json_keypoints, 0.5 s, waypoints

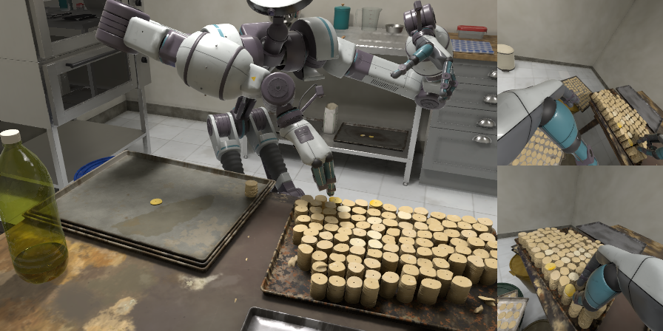R 816 -190 91, 7 32 -95, 98 -20 1, 4, tips 21 40 153, 24 75 155, 9 55 93. L 661 205 254, 28 -76 -58, -84 -48 23, 119, tips 21 13 152, 30 -130 154, 6 -130 154. Camera 1627 -749 633, -82 36 -45, 40 92 0
{"right": {"points": [808.0, -228.0, 204.0, 804.5, -187.3, 90.5, 828.4, -192.1, 90.6], "thumb": [21.4, 40.3, 153.2], "index": [23.7, 75.5, 154.8], "middle": [8.7, 54.6, 92.7]}, "left": {"points": [627.4, 296.4, 323.4, 602.1, 171.1, 269.6, 719.5, 238.3, 237.5], "thumb": [21.3, 13.5, 151.9], "index": [29.9, -129.6, 153.6], "middle": [5.8, -130.1, 154.5]}}

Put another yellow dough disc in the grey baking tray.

{"right": {"points": [820.0, -210.4, 184.9, 817.1, -169.6, 71.5, 840.9, -174.6, 71.7], "thumb": [21.4, 40.9, 153.2], "index": [23.5, 75.6, 154.8], "middle": [8.7, 54.5, 92.8]}, "left": {"points": [627.5, 296.1, 323.3, 602.1, 170.8, 269.6, 719.6, 237.9, 237.4]}}
